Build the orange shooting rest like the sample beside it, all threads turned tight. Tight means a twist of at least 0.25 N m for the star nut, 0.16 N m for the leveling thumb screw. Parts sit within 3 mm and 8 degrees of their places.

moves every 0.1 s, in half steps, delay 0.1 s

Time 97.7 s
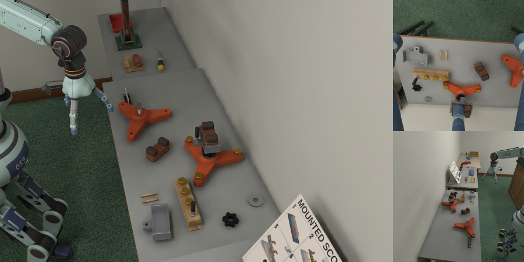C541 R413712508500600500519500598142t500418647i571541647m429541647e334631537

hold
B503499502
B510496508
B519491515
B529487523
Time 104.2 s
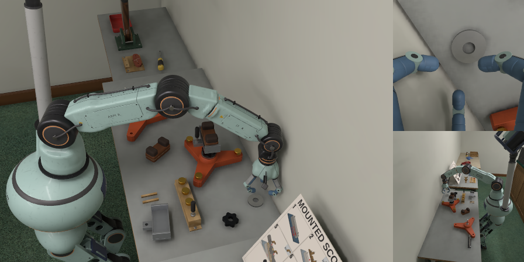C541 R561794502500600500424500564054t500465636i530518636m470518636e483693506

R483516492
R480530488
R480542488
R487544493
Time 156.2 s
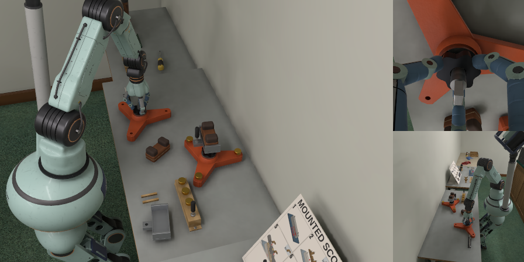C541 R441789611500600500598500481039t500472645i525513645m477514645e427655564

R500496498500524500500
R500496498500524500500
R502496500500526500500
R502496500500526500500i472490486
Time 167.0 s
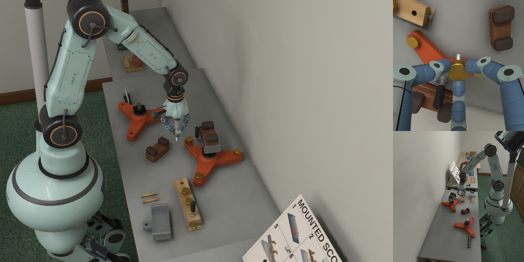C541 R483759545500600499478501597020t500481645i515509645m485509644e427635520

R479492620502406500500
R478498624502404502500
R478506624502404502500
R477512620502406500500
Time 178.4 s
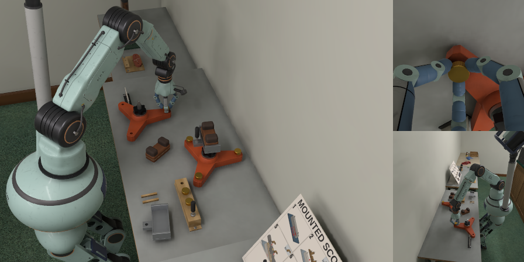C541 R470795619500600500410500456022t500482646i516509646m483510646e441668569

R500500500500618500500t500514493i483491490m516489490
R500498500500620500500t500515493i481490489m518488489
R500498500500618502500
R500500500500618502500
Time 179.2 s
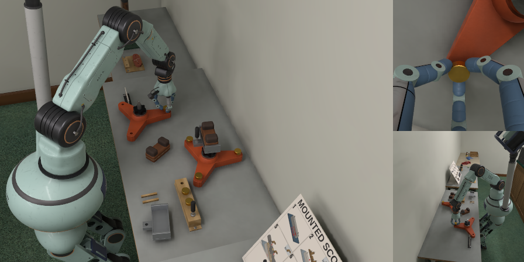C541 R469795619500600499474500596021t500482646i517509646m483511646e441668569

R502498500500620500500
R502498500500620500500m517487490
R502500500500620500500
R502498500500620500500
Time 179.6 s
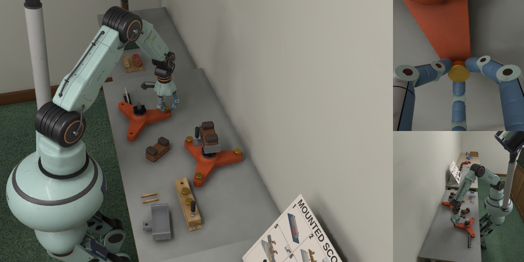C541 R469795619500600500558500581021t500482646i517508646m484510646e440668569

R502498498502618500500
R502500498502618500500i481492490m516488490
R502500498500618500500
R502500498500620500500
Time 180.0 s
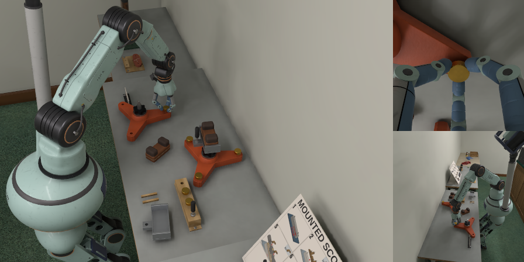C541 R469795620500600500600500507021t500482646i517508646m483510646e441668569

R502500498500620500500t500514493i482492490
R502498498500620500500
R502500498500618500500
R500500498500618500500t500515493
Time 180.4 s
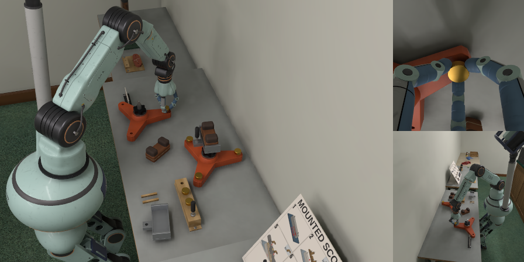C541 R469795620500600500568500427021t500482646i516509646m483509646e441668569

R500498498500616500500t500511495i487494493m513491493
R500498498500600500500t500504498i495498498m504497498
R500500498500576500500t500499500i501500500m499500500
R500500498500542500500t500497500i503502500m498501500
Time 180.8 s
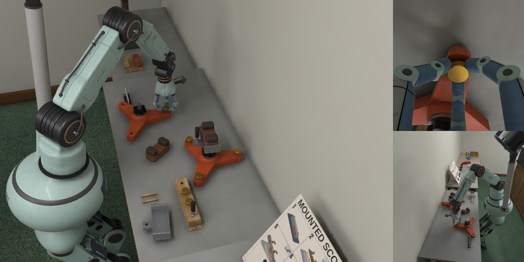C541 R470795620500600500492500400022t500481647i516509646m482509646e441668569

R500500500500516500500t500495500i504503500m496502500
Rt500493500i506504500m494504500
R500500500500494500500m495503500
R500500500500470500500t500497500m498502500
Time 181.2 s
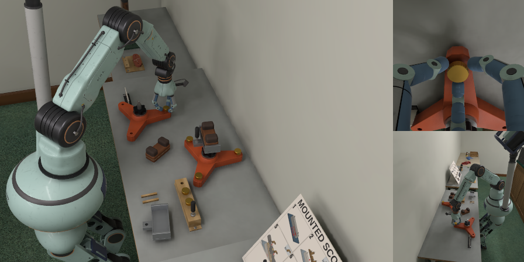C541 R470795619500600500473500404032t500476647i520511646m479512646e441668569

R500500500500440500500
R500500500500412500500
R500500500500392500500
R500500500500384500500
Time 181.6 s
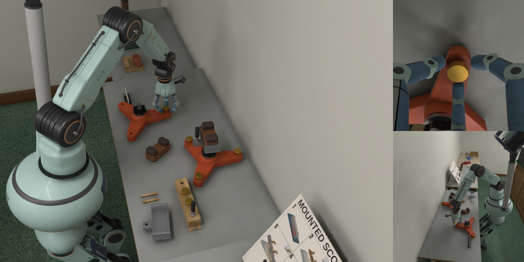C541 R470795619500600500513500401038t500473647i524513646m476514646e441668569

R500500500500382500500
R500500500500382500500
R500500500500382498500
R500500500500380498500
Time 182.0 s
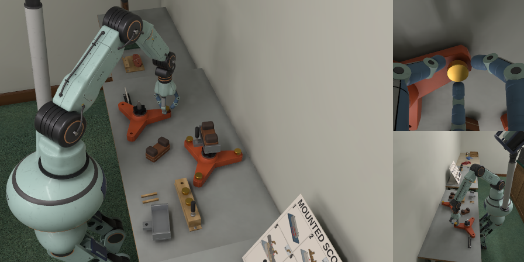C541 R469795619500600500584500446038t500473647i524513646m476514646e441668569

R500500500500380500500
R500500500500382500500
R500500500500382500500
R500500500498382500500
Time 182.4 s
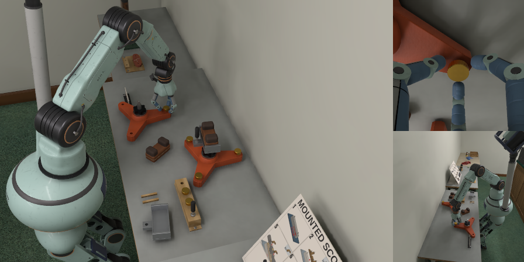C541 R469795619500600500595500531038t500473647i524513646m476514646e441668569

R500500500498380500500
R500500500500382500500
R500500500500382500500
R500500500500382498500
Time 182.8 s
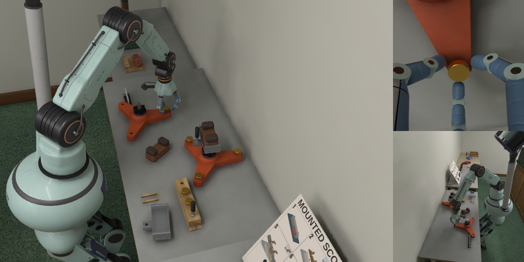C541 R469795619500600500536500593038t500473647i524513646m476514646e441668569

R500500500500380498500
R500500500500380500500
R500500500500382500500
R500500500500382500500
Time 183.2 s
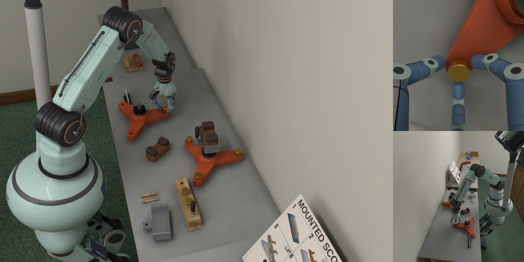C541 R469795619500600500451500587038t500473647i524513646m476514646e441668569

R500498500500382498500
R500500500500382498500
R500500500498380500500
R500500500498380500500
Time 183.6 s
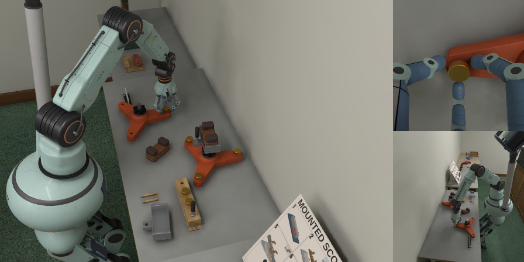C541 R469795619500600500402500518038t500473647i524513646m476514646e441668569

R500500500500386500500t500506500i495498500m505497500
R500500500500402498500t500503499i498499499m503498499
R500500500500424498500t500510496i488493495m512493495
R500500500500456500500t500505500i497498500m504498500
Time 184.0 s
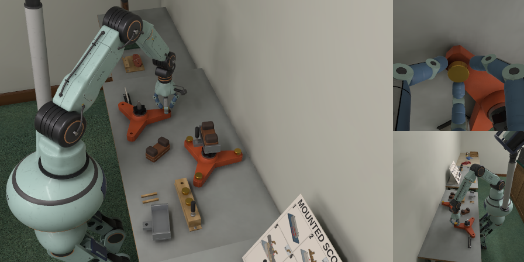C541 R470795619500600500420500439032t500476647i521512646m479512646e441668569

Rt500502501
Rt500502499i497498499m505498498
R500500500500500500500t500511494i485491491m517491490
Rt500514493i482490489m520489488
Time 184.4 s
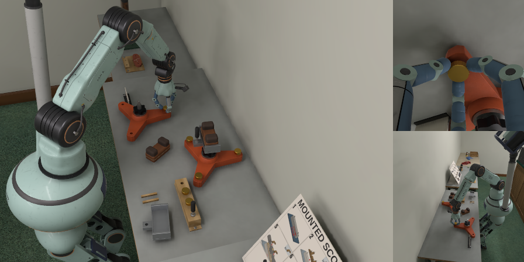C541 R469795619500600500434500425025t500480646i518510646m482510646e441668569

R500500500500506500500i484491491
R500500500500530500500t500512494
R500500500500558500500i483491491
R502498498500588500500t500513493
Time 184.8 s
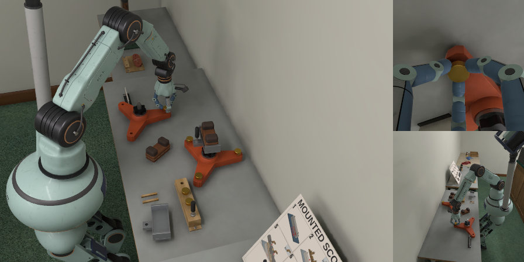C541 R469795620500600500427500432021t500481645i517508644m484510645e441668569

R502498498500608500500m518488489
R500500500500616500500i482492491
R500500500502618500500t500515492i479491488m521486486
R500498500502620500500t500517491i476489486m523485484
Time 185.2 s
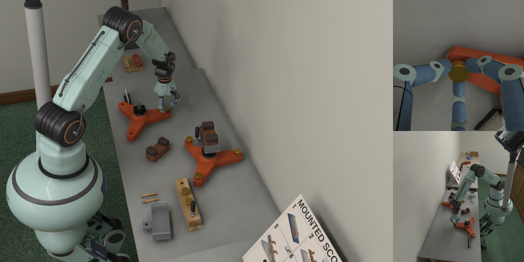C541 R469795619500600500400500498021t500482644i517508644m484510645e441668569

R502498500500618502500t500518490i475489484m525484482
R502500500500618502500
R502500500500618500500i475489485m524484482
R502498500500618500500
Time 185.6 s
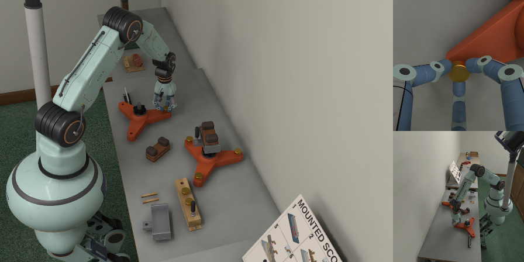C541 R469795619500600500435500576021t500482644i516508644m484510645e441668569

R502498500500618500500
R502498500500618500500
R502498500502620500500
R502498500502620500500
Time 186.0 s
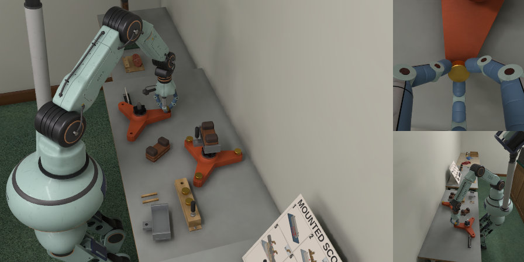C541 R469795619500600499518501598021t500482644i517508644m484510644e441668569

R502498500500620500500
R502498500500618500500
R502498500500618500500i475491485m524483482
R502498498500618500500
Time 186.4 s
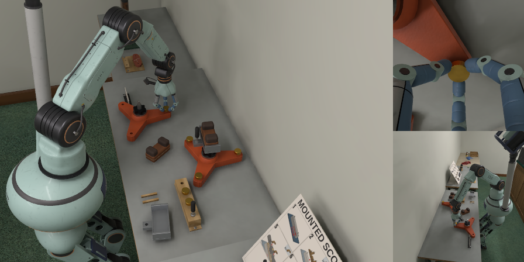C541 R469795620500600500587500549021t500482644i516508644m484510644e441668569

R502498498500618500500
R502498498502618500500
R502498498502618500500
R502498498500620500500
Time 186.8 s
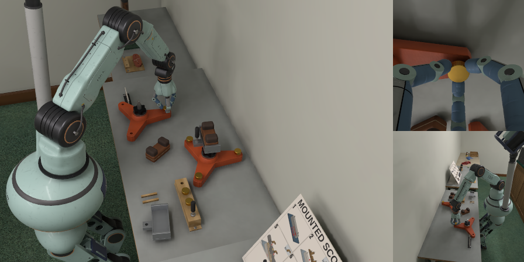C541 R469795620500600500593500464021t500482644i516509644m484509644e441668569

R502498498500618500500
R500498498500620500500
R500498498500616502500t500514493i482493491m519488488
R500498498500600502500t500505498i493498498m507496497
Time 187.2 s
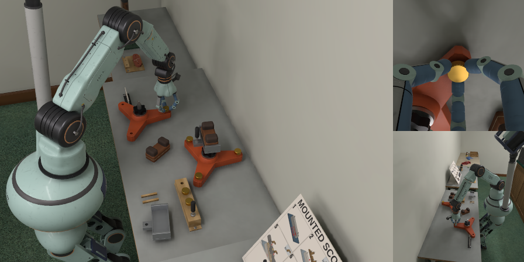C541 R469795620500600500531500405021t500481644i516509644m484509644e441668569

R500498498500576500500t500499500i501500500m499500500
R500500500500542500500t500497500i503502500m498501500
R500500500500516500500
hold
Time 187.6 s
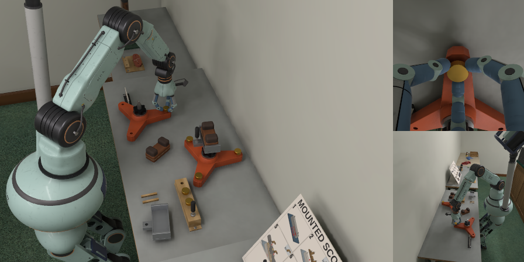C541 R469795619500600500476500403025t500479645i518509645m482510645e441668569

R500500500500494500500m499500500
R500500500500470500500
R500500500500442500500
R500500500500412500500t500498501i502501501m498502501
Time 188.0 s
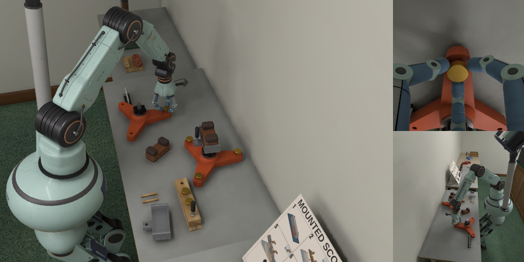C541 R469795619500600500483500401028t500478645i519510645m480510645e441668569

R500500500500394498500t500497501i503502501m497502501
R500500500500386498500t500496501i504502501m497502501
R500500500500382500500t500497501i503502501m498502501
R500500500500382500500
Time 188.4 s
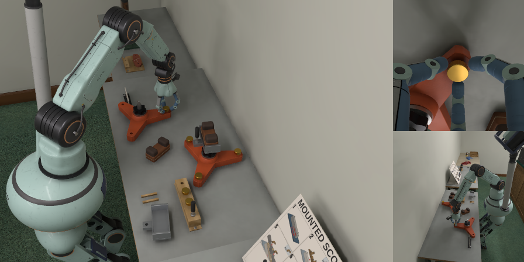C541 R469795619500600500554500416033t500475646i521512645m478512646e441668569

R500500500500384500500t500499501i501501501
R500500500500384500500
R500500500500382500500
R502500500500382498500
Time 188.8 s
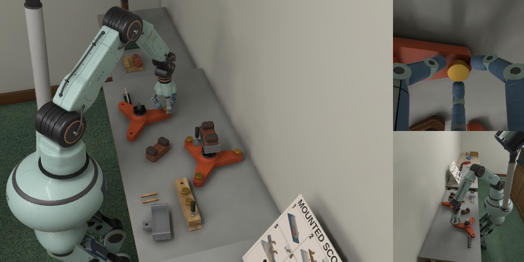C541 R469795619500600500599500487037t500473647i523513647m477513647e441668569

R500500500500386498500t500505500i495497500m504497500
R500500500498402500500i491495500
R500500500498426500500t500505500i495498500m505497500
R500500500500458500500t500505500i495497500m505498500
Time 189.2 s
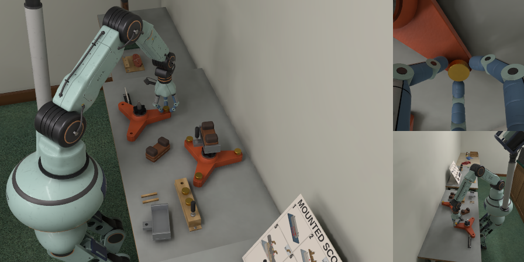C541 R469795619500600500577500564030t500477647i520511647m480511647e441668569

R500500500500486500500t500505500i500499500m505498500
R500500500500498500500t500506497i490494495m508496496
Rt500512494i483489490m514492491
R500500500500504500500t500511494m513492492
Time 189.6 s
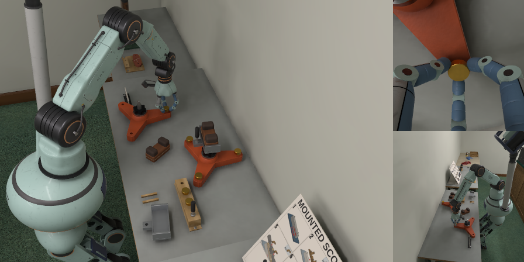C541 R469795619500600500564500577024t500480647i517511647m483510647e441668569

R500500500500522500500t500510495i486491492m512493493
R500498500500546500500t500511495i484490492m513492493
R500498500500570500500t500512494i483490491m514492492
R500498500500586500500i483489490m515491492
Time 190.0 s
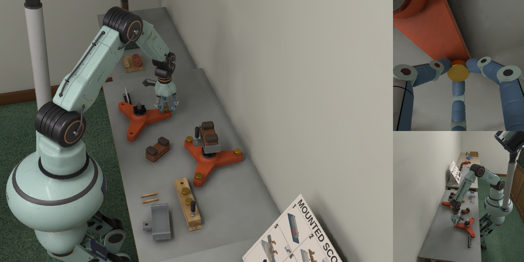C541 R469795619500600500576500565022t500481646i516510646m484509646e441669569

R500498500500592500500t500514494i482489490m516491491
R500498500500588500500t500515492i480487487m518489489
R500498500502576500500t500518491i477486485m520488487
R500498500502562500500i476486484m521487486
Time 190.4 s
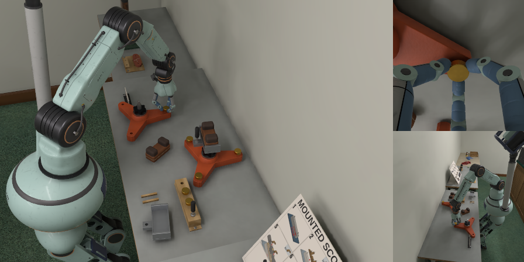C541 R469795619500600500600500506021t500481646i516510646m484509646e441669569

R500498500500550500500t500513494i483489490m515491491
R500498500500540500500
R500498500500536500500
R500498500500536500500
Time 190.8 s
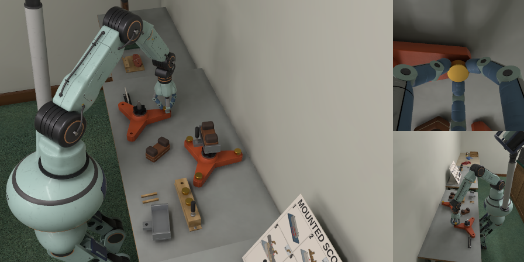C541 R469796619500600500595500468021t500481646i516510646m484509646e441668569

R500498500500536500500t500515493i480489488m517489490
R502498500500536500500t500517491i477488486m519487488
R502498500500536500500t500519490i474487484m521486486
R502498502500534500500i474488484m520486486
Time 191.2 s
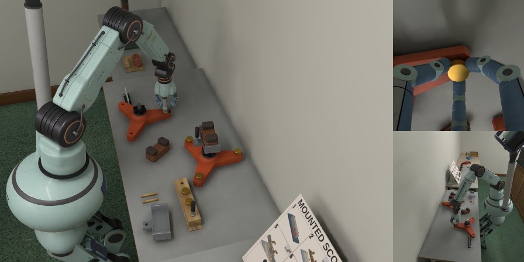C541 R469796619500600500583500444021t500481646i517508646m485510645e441668569

R502498502500526500500
R502498502500518500500i473489484m519484487
R502498500500514500500
R502498500500512500500i472491483m518482486
